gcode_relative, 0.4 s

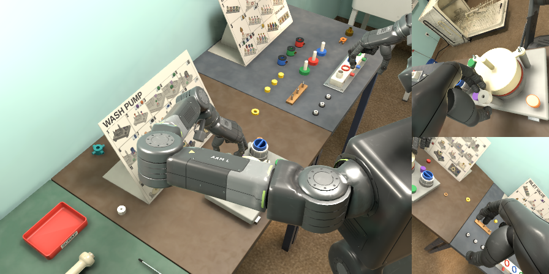R 420 -249 1144, 0 0 -100, 76 65 0, 62, tips 15 9 124, 24 85 126, 6 85 125, -10 40 66, -22 39 60. L 425 194 948, 0 1 -100, 40 92 1, 34, tips 15 -23 124, 23 -72 125, 6 -72 125, -10 -41 63, -22 -40 56. Base. Camera -332 608 1927, 63 -28 -72, -41 -91 1

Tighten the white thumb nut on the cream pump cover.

T1 G91 G1 X0.0 Y0.3 Z0.0
T2 G91 G1 X0.5 Y0.6 Z0.6 A-0.2 B0.0 C36.8 S33.4
T2 M100 (ring) 0.1 -0.1 2.0
T2 M100 (little) -0.1 0.1 2.2
